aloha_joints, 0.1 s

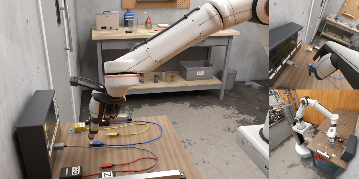R joints -5 30 89 -66 70 107, 739 -81 92, 28 -1 -96, -3 -100 0, 24, tips 22 35 176, 21 99 178, 9 62 105, -14 57 94, -30 56 85. Torso joints 505. Base. Camera 709 646 547, -14 -91 -40, -99 15 0
[-0.091, 0.527, 1.549, -1.146, 1.221, 1.869, 0.18, 0.022, 0.035, 0.176, 0.021, 0.099, 0.178, 0.009, 0.062, 0.105, -0.014, 0.057, 0.094, -0.030, 0.056, 0.085, 0.505, 0.000, 0.000, 0.000]

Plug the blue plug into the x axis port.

[-0.070, 0.475, 1.673, -1.153, 1.160, 1.926, 0.18, 0.022, 0.035, 0.177, 0.021, 0.098, 0.178, 0.008, 0.062, 0.104, -0.014, 0.057, 0.093, -0.030, 0.056, 0.084, 0.505, 0.000, 0.000, 0.000]
